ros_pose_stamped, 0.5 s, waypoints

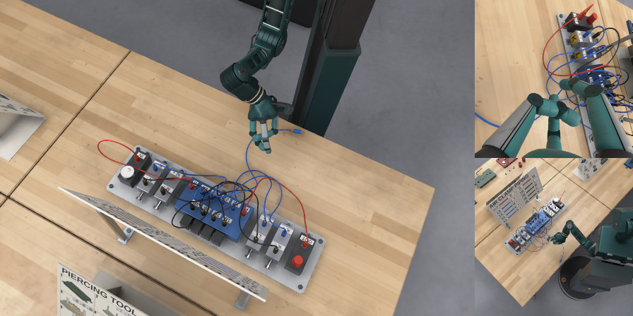R 128 384 123, -17 67 -72, 92 36 13, 29, tips 0 30 106, 17 10 153, -17 10 153. Base. Camera 272 968 1233, -4 -44 -90, -100 4 2
pose: {position: {x: 0.1283, y: 0.3841, z: 0.1227}, orientation: {x: -0.503, y: -0.779, z: -0.257, w: 0.272}}
gripper: {position: 0.0292}
thumb: {thumb_x: 0.0000, thumb_y: 0.0295, thumb_z: 0.1065}
index: {index_x: 0.0169, index_y: 0.0098, index_z: 0.1528}
middle: {middle_x: -0.0171, middle_y: 0.0099, middle_z: 0.1526}
base: {forward: 0.0000, left: 0.0000, turn_left: 0.000}

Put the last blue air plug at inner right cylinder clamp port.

pose: {position: {x: 0.0689, y: 0.3110, z: 0.0750}, orientation: {x: -0.671, y: -0.681, z: 0.030, w: 0.291}}
index: {index_x: 0.0170, index_y: 0.0094, index_z: 0.1528}
middle: {middle_x: -0.0172, middle_y: 0.0095, middle_z: 0.1526}
